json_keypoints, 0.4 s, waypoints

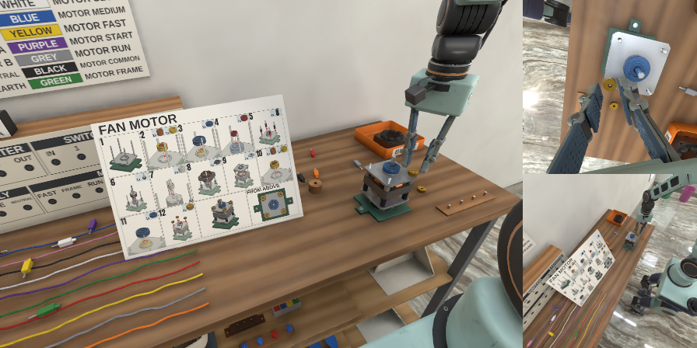R 376 -225 148, 0 0 -100, 88 47 0, 25. Base. Camera 16 244 489, 77 -24 -59, -33 -94 -6
{"arm": {"points": [375.8, -224.5, 267.6, 355.8, -235.5, 147.6, 396.0, -214.2, 147.6]}, "base": [0.0, 0.0, 0.000]}

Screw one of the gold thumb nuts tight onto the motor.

{"arm": {"points": [375.9, -225.1, 266.9, 373.7, -247.7, 146.9, 379.1, -202.6, 146.9]}}
